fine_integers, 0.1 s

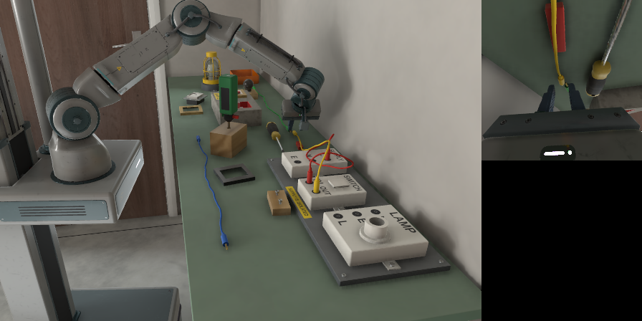R 665 239 34, -2 62 -78, -100 -3 0, 26. Base. Camera 463 -960 482, 2 90 -43, 100 -2 -1
66525,23867,3432,-18654,18122,6551,2578,0,0,0

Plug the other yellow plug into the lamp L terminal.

66537,23871,2006,-18630,18004,6655,2578,0,0,1
